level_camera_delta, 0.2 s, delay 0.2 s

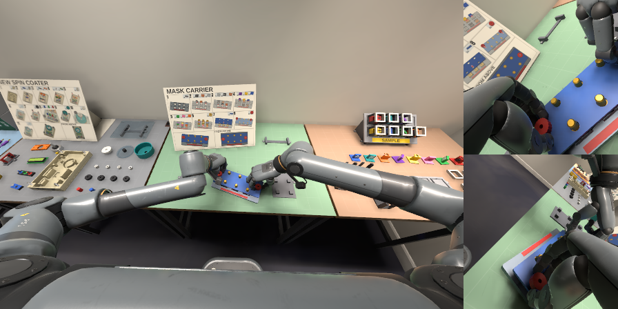R 112 575 292, 0 100 0, -100 0 4, 22, tips 17 27 123, 25 66 125, 6 66 125, -13 40 67. L -55 576 353, 0 100 0, -47 0 -88, 20, tips 17 -29 123, 25 -66 124, 6 -65 124, -13 -40 66. Base. Camera 619, 0 78 62, 100 0 0

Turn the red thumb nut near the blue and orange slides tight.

R498500498500576501480t501516496i499490497m500491496r500500495 L499500500500578499483t501487496i499508497m500506498r500500495 B500500500
